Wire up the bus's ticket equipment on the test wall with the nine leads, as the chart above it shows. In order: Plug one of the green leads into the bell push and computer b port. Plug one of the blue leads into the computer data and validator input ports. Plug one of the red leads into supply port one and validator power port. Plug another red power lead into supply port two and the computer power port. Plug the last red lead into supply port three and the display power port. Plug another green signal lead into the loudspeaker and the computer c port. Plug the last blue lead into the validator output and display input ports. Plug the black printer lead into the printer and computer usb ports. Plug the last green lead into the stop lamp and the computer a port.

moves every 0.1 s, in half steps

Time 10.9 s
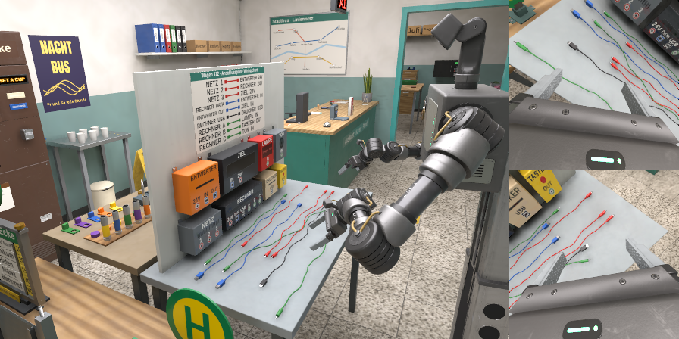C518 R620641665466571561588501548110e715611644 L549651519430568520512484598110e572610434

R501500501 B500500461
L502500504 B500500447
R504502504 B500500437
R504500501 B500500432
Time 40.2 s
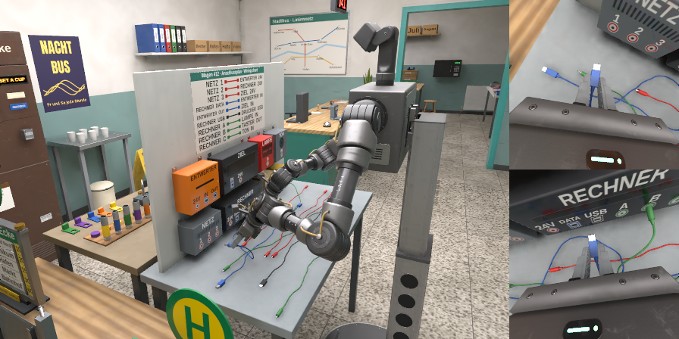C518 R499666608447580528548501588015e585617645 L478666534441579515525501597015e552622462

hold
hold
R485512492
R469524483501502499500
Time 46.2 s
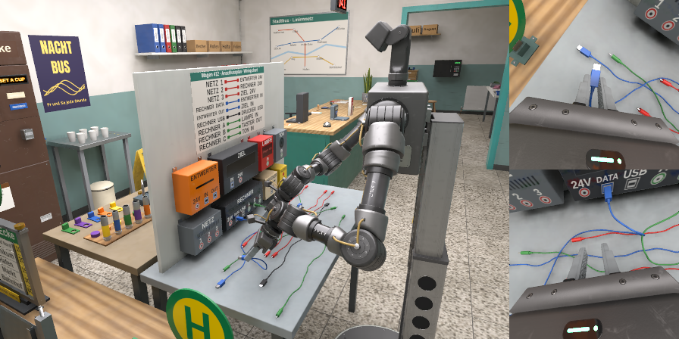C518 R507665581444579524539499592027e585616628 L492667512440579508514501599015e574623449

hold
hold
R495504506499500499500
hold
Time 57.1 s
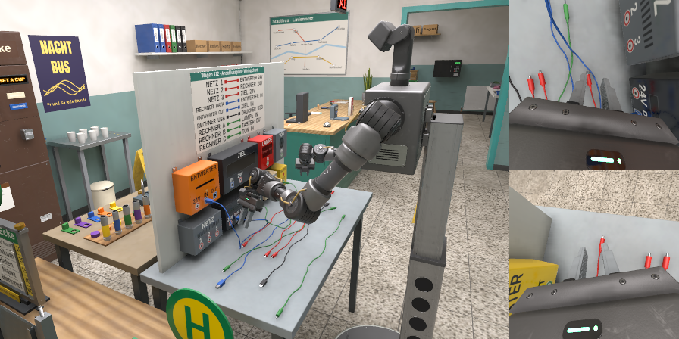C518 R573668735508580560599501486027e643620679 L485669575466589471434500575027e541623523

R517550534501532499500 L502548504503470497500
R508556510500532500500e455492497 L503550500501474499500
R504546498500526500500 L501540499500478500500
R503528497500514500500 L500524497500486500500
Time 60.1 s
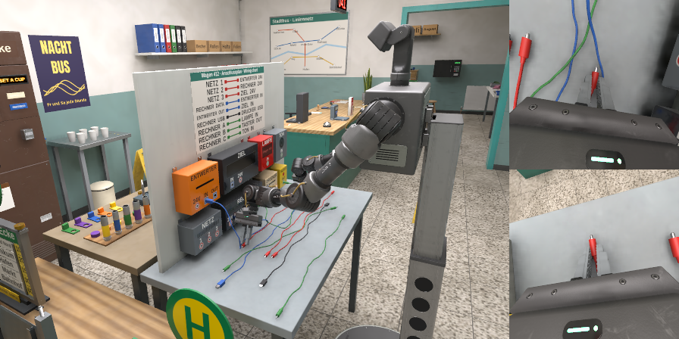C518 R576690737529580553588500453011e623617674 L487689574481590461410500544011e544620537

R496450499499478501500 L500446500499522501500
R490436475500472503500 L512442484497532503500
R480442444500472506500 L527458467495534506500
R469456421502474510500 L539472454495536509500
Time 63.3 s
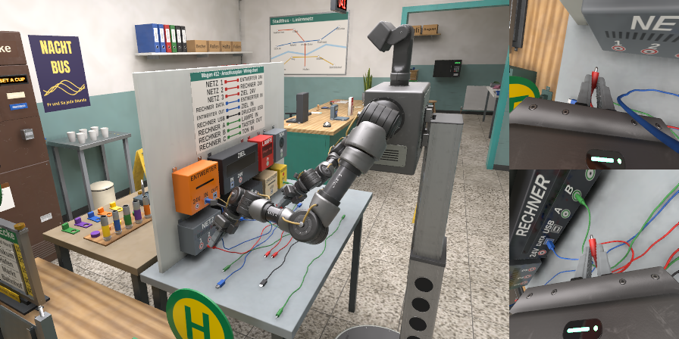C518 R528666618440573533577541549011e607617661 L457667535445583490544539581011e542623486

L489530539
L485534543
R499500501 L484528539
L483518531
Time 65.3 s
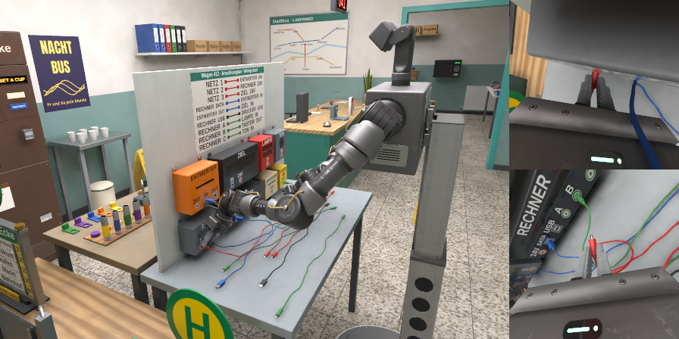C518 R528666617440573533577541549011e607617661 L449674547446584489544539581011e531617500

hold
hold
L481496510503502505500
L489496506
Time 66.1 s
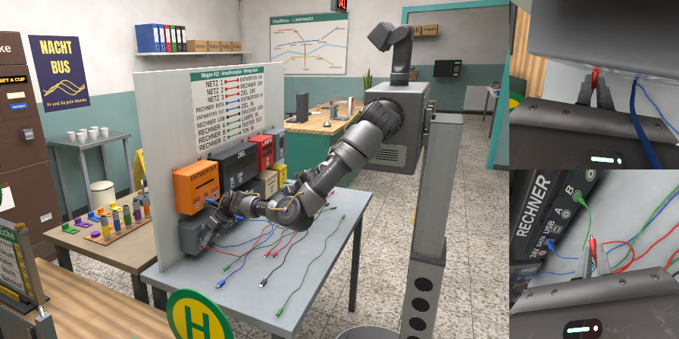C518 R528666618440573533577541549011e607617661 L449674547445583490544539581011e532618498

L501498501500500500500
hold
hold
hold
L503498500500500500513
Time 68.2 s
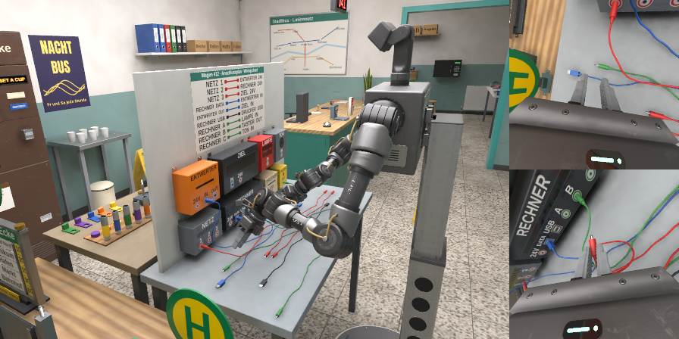C518 R528666618440573533577541549011e607617661 L481665529444582491544539580024e558629474

hold
hold
hold
hold
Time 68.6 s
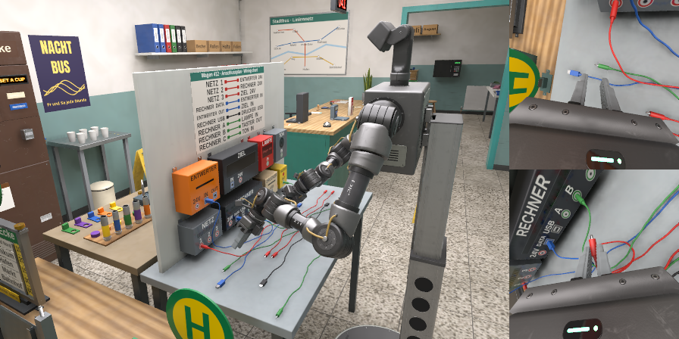C518 R528666618440573533577541549011e607617661 L481666529444582490544539580024e558629474

B500500502
B500500512
B500500527
R500500497 L500500497 B500500544
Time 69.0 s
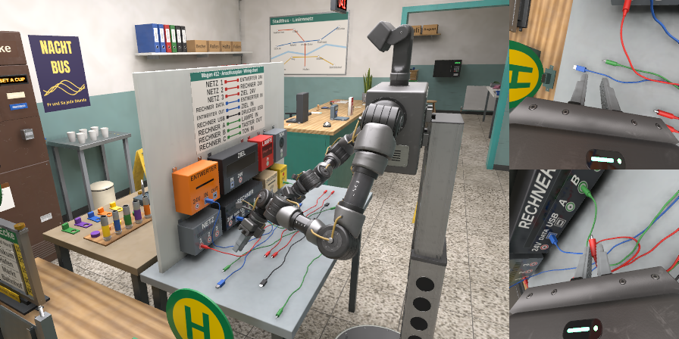C518 R525667612438573530574541553011e603617659 L483665521445582487540540583024e561629471

B500500556
R500498494 L503502494 B500500565
B500500570
R500500500 B500500570
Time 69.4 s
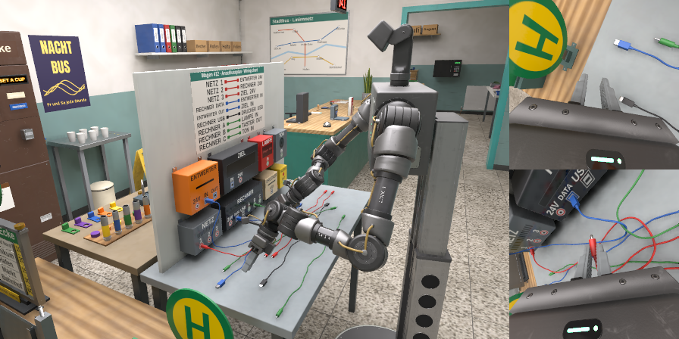C518 R515666587434573517562541567011e584617650 L492666489448582477523539589024e579629457

B500500565
B501500558
B500500546
L499498501 B500500531
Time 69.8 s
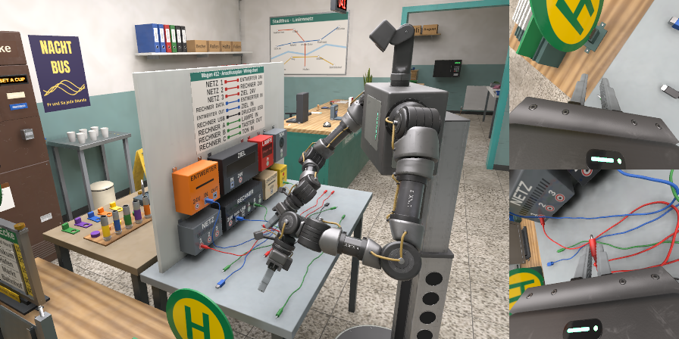C518 R512667566432573507551541576011e568617638 L505666466453582469508539592024e597629448

B500500515
R500498506 L497498506
L497500506
hold
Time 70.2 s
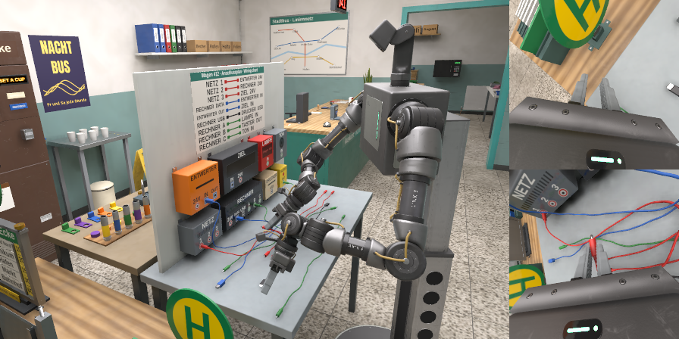C518 R511666565432573505550541577011e566617637 L506666465453582468507539592024e599629447

hold
hold
R478478491502500504500 L521500497500496500500
R451458486503498505500 L541500496500492500500
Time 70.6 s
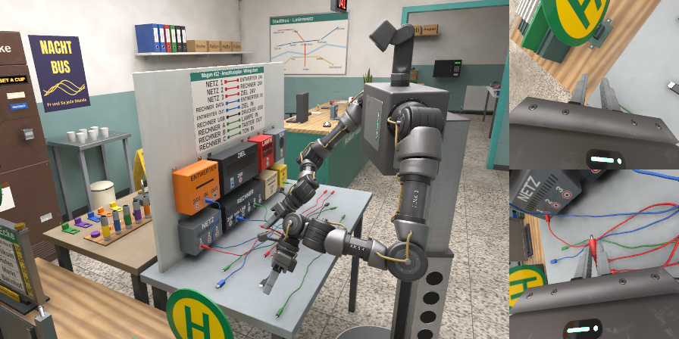C518 R508663564430572506549541577011e565616636 L508666465454582467505539592024e600629446

R431440478505496507500 L561500495500488500500
R425432473505496507500 L575500492500486500500
R419424468503496508500 L582500490500484500500
R423422463502498507500 L583500491500482500500
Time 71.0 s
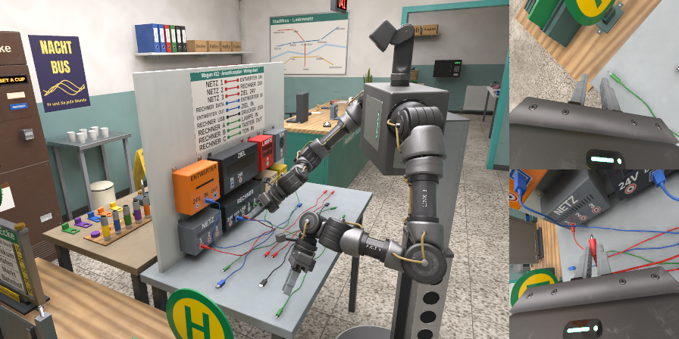C518 R492649558427568506545541580011e561613629 L524666463457582462495539592024e609627440

R430420458500498503500 L583500491500482500500
R435422455498496496500 L580500491500484500500
R427426464497496495500 L580500491500484500500
R421438477495496493500 L575500492499486499500
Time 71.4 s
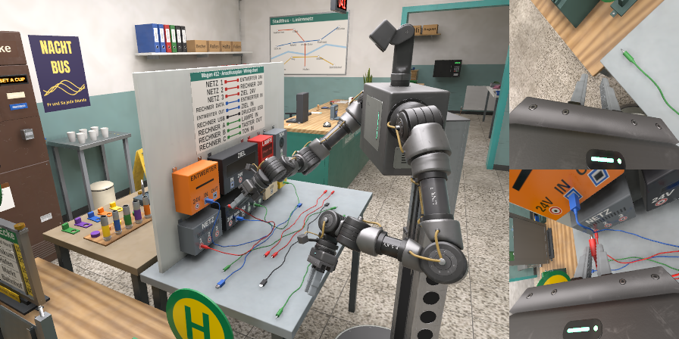C518 R479635551429570504544541580011e557610615 L539665461461582458485539591024e617621431

R427452491495496493500 L561502495499488499500
R442468499497498495500 L542502498501492499500
R468484503 L523500499501496499500
L507498501500498500500
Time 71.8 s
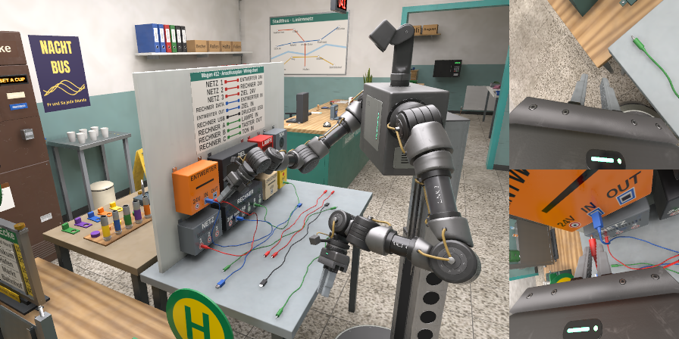C518 R466628550432573501544540580011e554605606 L549666460464582456480539590024e621618428

hold
L500500500
hold
hold
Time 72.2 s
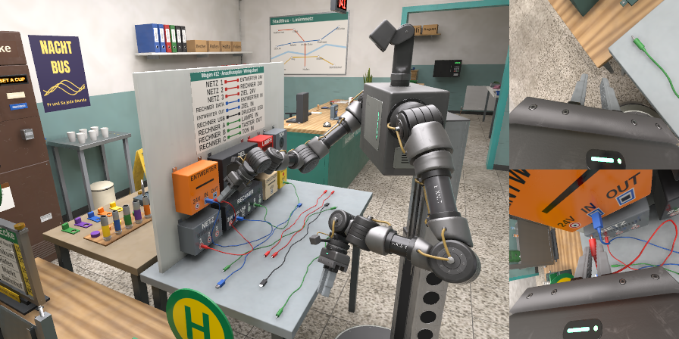C518 R466628550431573501544541580011e554605606 L549666460464582456480539590024e621618428

R500500500
hold
hold
R482506490
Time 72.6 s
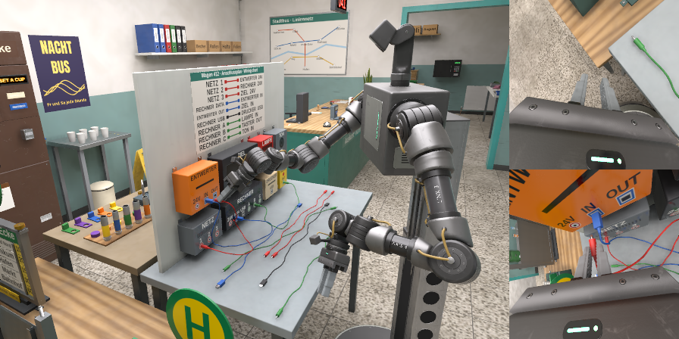C518 R466628550431573501544541580011e554605606 L549666460464582456480539590024e621618428

R465512479
R456514471
R456514471
R463510478
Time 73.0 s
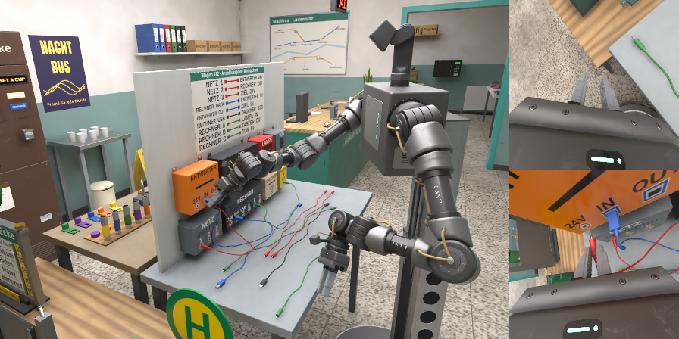C518 R457631544431573502545540580011e551598598 L549666460464582456480539590024e621618428

R471506490499498501500
R476504500
R482504505
R489500503
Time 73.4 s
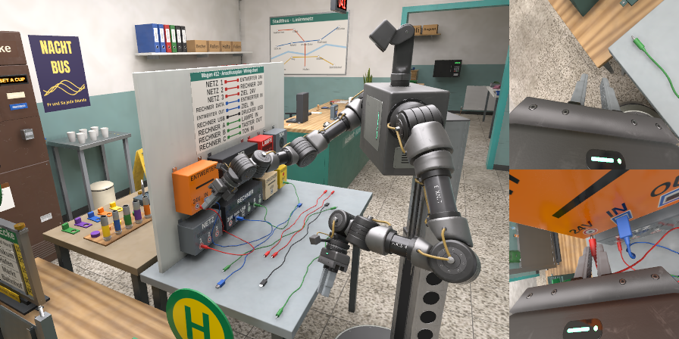C518 R452632544431572501544541580011e549594594 L549666460464582456480539590024e621618428

hold
hold
hold
hold
R497500503
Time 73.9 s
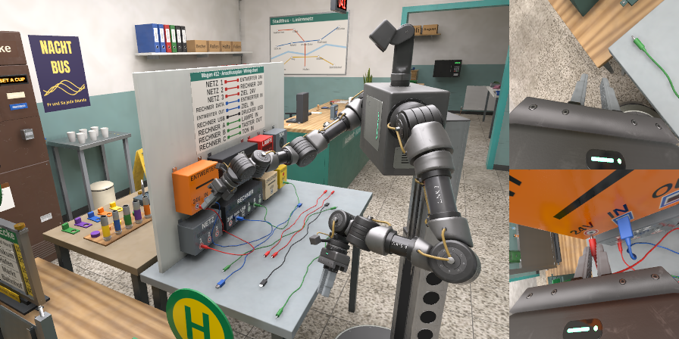C518 R452632544431572501544541580011e549593594 L549666460464582456480539590024e621618428

R492500506
R484498509
R482500511
R481500512
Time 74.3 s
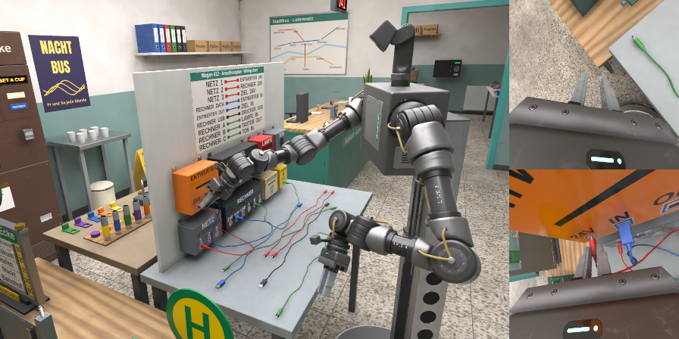C518 R450632545432573500544541580011e549592593 L549666460464582456480539590024e621618428

R478500513
R478500513
R475500513500502503500
R478500513
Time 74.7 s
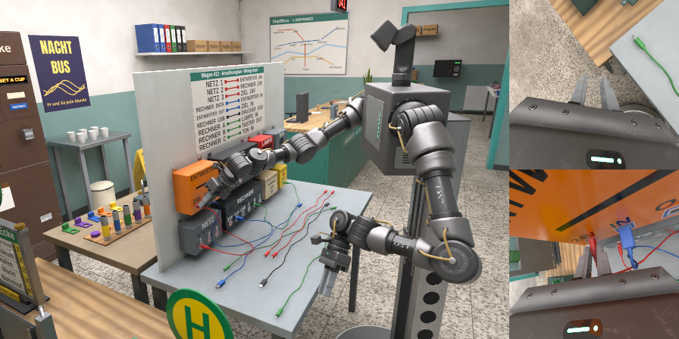C518 R449632545432574500544540580011e548590592 L549665460464582456480539590024e621618428

R478500513
hold
hold
R481500512
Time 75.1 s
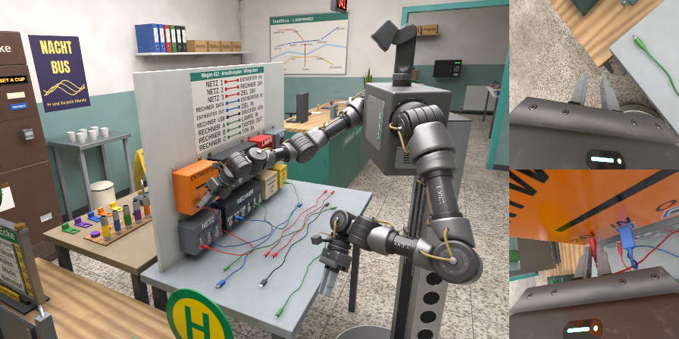C518 R449632545433574500544540580011e548589592 L550665460464582456480539590024e621618428

R488500508
R497500503
R499500501
hold
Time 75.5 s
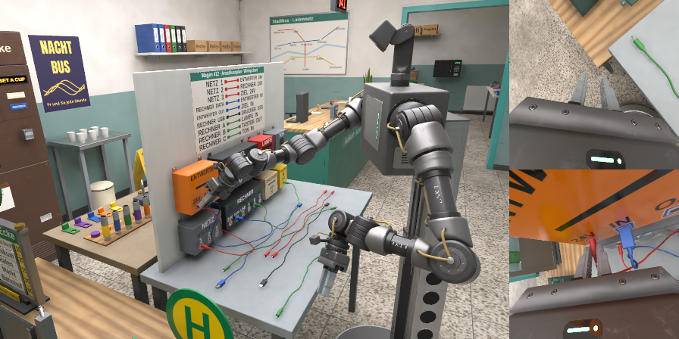C518 R449632545432573500544541580011e548591593 L549666460464582456480539590024e621618428

hold
hold
R499500501500500500513 L500500500
hold
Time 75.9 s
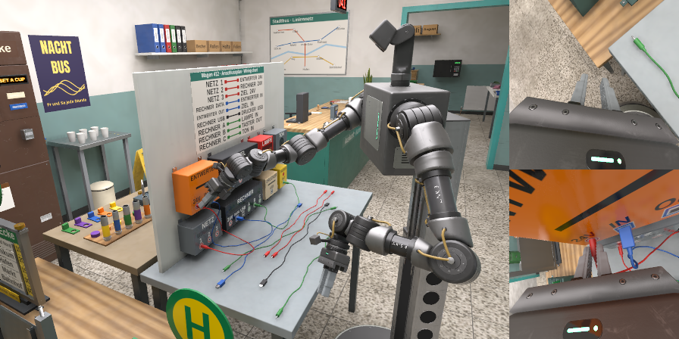C518 R449632546431573500544541580011e548591593 L549666460464582456480539590024e621618428

R497500503 L499500501
hold
R503498500
R520488496501502501500
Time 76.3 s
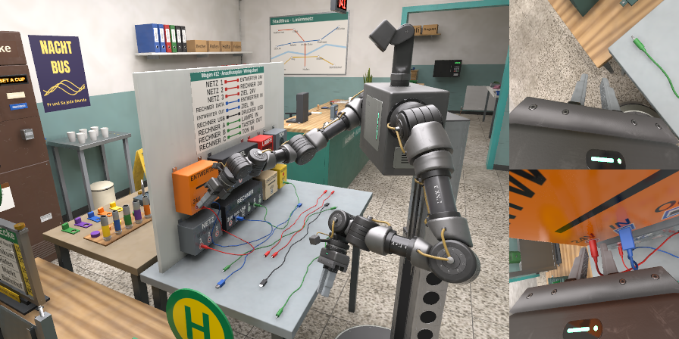C518 R449632546431573500544541580024e548591593 L549666460464582456480539590024e621618428

R541478494
R560478490
R573484490
R569490489
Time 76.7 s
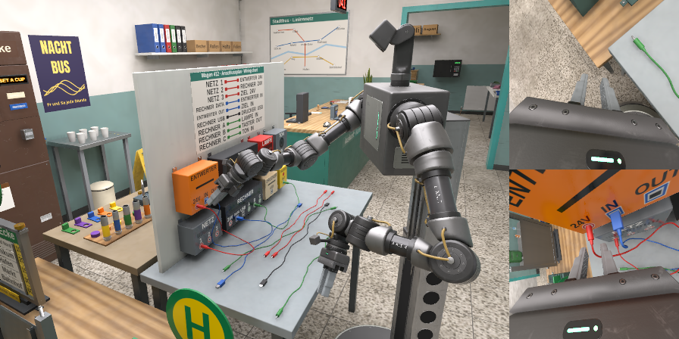C518 R460627544431572501544541580024e552599598 L549666460464582456480539590024e621618428

R553496491
R529498494
hold
hold
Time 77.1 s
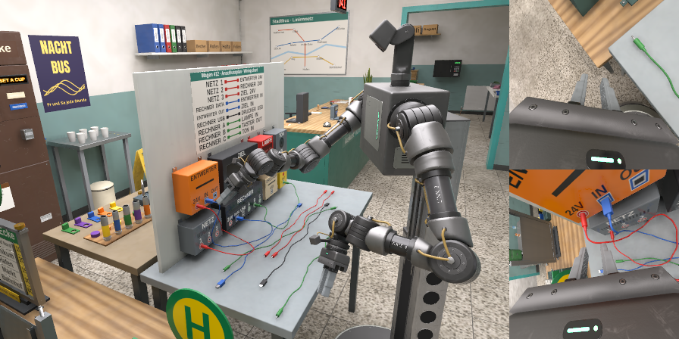C518 R468627542431572501544541580024e554603601 L549666460464582456480539590024e621618428

hold
B500500499
B500500489
R501500501 B500500473
B500500461
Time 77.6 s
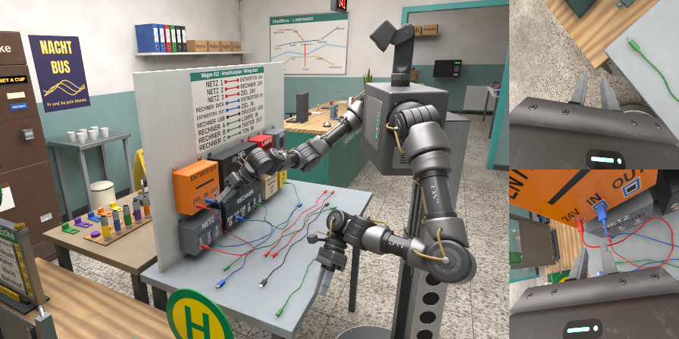C518 R468626548431572504547541578024e555603604 L546666463463582457483539590024e616618428

R499502507 L497498506 B500500463
L499498504 B500500477
hold
R502498491 L504502493
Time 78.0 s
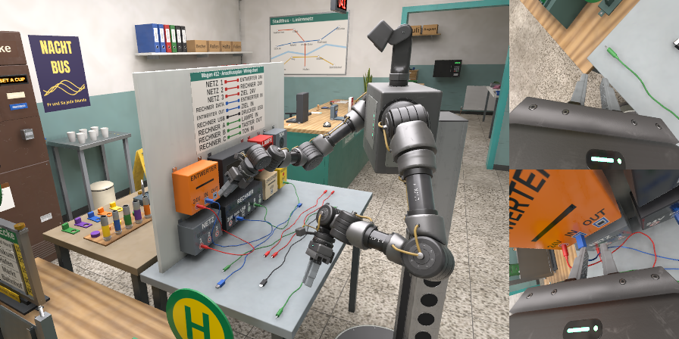C518 R467627563432572509553541574024e559603610 L539665472460582460490540591024e607618431

hold
L501500499
hold
hold
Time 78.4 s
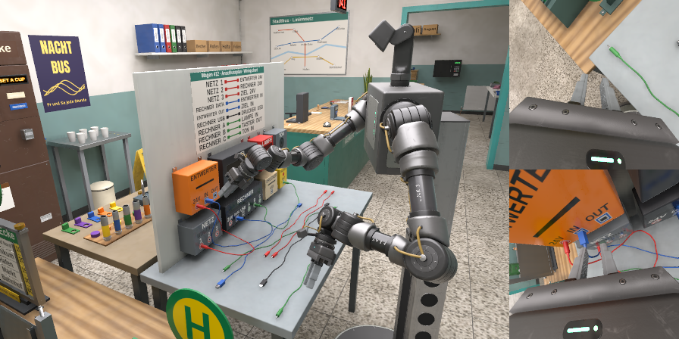C518 R467627561432572509553541575024e559603610 L539666470460582460489539591024e608618430

hold
hold
R504500501 L500500500
R520506523501504499500 L496500510501498501500
